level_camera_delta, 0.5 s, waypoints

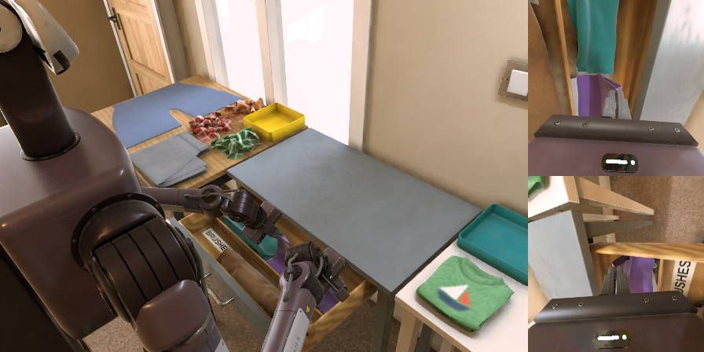R 110 819 624, 42 85 32, -67 52 -52, 3. L -40 821 815, 41 85 32, 67 -52 53, 3. Base. Camera 1613, -6 59 80, 100 10 0

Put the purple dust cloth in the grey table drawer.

R517518513508500490501 L518518514508500490501 B500500500
